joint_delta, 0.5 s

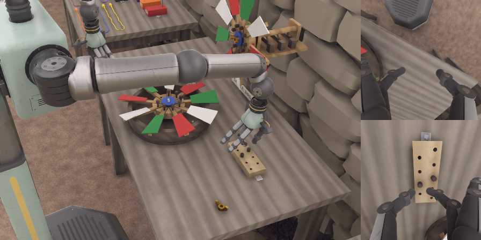R joints 94 23 -130 42 -68 32 -62, 666 -361 74, -7 1 -100, -99 10 7, 22, tips 0 -21 145, 23 101 131, 0 19 146, -23 102 129. L joints 114 74 -119 135 -78 1 74, 362 322 142, 1 -6 -100, -24 97 -6, 65, tips 0 42 145, 23 -103 129, 0 -41 146, -23 -102 129. Torso joints 747. Base. Camera -103 -1148 1049, 40 66 -63, 86 -51 1

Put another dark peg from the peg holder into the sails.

R471490496476521502501493t500504500i500502498m500496500r500500500 L500500500500500500500501t500500500i500500500m500500500r500500500 B500500500
